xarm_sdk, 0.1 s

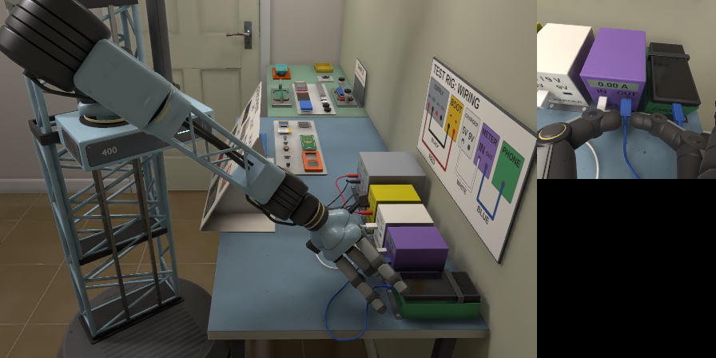R 702 312 55, 41 65 -64, 84 -54 -1, 9, tips 0 -18 158, 30 122 159, 0 14 161, -30 118 163. Base. Camera 1170 -339 683, -70 53 -49, 60 80 1
arm.set_servo_cartesian([701.6, 312.5, 54.7, -179.4, -50.1, 56.6])
arm.set_gripper_position(50)
arm.move_thumb(0.0, -18.1, 158.4)
arm.move_index(30.3, 122.1, 159.1)
arm.move_middle(0.0, 14.2, 160.8)
arm.move_ring(-30.3, 117.9, 162.9)
base.move(0.0, 0.0, 0.0)

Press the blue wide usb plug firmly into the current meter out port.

arm.set_servo_cartesian([702.2, 313.4, 54.5, -179.5, -50.1, 56.7])
arm.set_gripper_position(0)
arm.move_thumb(0.0, -6.2, 151.2)
arm.move_index(30.3, 114.1, 165.1)
arm.move_middle(0.0, -5.7, 148.8)
arm.move_ring(-30.3, 111.9, 167.9)
